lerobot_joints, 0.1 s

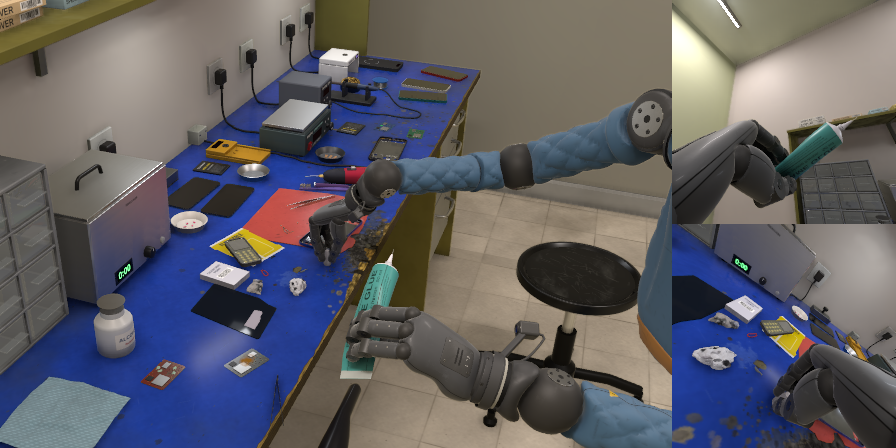R joints 25 54 -9 84 23 -76 59, 529 -608 785, 0 0 -100, 55 -83 0, 2, tips 16 37 124, 24 55 126, 6 56 125, -13 49 121. L joints 65 14 -51 68 -48 -2 124, 748 -24 1049, 53 -77 -36, -58 -3 -81, 9, tips 17 -33 123, 25 -60 125, 6 -57 124, -13 -53 121. Torso joints 300. Camera 1112 643 1616, -38 -79 -48, -91 41 3
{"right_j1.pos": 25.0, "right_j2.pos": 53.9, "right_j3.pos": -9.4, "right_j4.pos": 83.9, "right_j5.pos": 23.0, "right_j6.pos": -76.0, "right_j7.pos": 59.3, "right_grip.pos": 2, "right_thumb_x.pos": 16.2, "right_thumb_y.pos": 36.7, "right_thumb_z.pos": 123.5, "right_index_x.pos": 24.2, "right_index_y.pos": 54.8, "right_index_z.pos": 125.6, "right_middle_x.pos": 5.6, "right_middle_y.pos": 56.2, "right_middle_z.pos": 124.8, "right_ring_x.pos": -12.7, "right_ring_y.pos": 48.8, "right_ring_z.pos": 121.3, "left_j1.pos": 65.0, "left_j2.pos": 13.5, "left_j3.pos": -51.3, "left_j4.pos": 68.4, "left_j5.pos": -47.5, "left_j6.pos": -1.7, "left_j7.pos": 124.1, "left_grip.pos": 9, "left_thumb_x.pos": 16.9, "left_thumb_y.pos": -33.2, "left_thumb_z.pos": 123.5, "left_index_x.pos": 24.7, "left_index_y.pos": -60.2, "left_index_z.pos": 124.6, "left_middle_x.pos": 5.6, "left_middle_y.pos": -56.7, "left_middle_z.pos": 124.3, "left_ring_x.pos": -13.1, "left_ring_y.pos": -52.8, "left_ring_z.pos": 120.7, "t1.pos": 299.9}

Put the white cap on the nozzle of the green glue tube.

{"right_j1.pos": 24.3, "right_j2.pos": 54.4, "right_j3.pos": -8.1, "right_j4.pos": 84.9, "right_j5.pos": 24.6, "right_j6.pos": -75.9, "right_j7.pos": 59.1, "right_grip.pos": 0, "right_thumb_x.pos": 17.6, "right_thumb_y.pos": 48.1, "right_thumb_z.pos": 120.7, "right_index_x.pos": 23.2, "right_index_y.pos": 47.4, "right_index_z.pos": 123.4, "right_middle_x.pos": 5.6, "right_middle_y.pos": 53.8, "right_middle_z.pos": 124.0, "right_ring_x.pos": -12.3, "right_ring_y.pos": 48.0, "right_ring_z.pos": 121.2, "left_j1.pos": 65.0, "left_j2.pos": 13.6, "left_j3.pos": -51.3, "left_j4.pos": 68.5, "left_j5.pos": -47.5, "left_j6.pos": -1.7, "left_j7.pos": 124.1, "left_grip.pos": 0, "left_thumb_x.pos": 18.3, "left_thumb_y.pos": -40.1, "left_thumb_z.pos": 121.6, "left_index_x.pos": 24.7, "left_index_y.pos": -56.5, "left_index_z.pos": 123.5, "left_middle_x.pos": 5.6, "left_middle_y.pos": -55.5, "left_middle_z.pos": 124.0, "left_ring_x.pos": -13.1, "left_ring_y.pos": -52.0, "left_ring_z.pos": 120.3, "t1.pos": 299.9}
